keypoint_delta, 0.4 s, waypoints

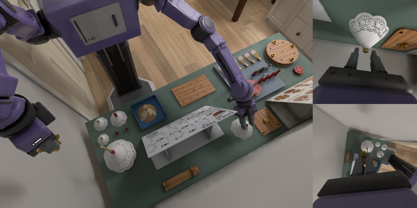R -266 385 69, -13 98 -15, -77 0 63, 10. L 424 897 248, 29 71 -64, 91 0 42, 36. Camera 973, -5 92 39, 100 6 0

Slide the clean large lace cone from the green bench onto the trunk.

R500500501492499505507500493 L500500500468499485534499515
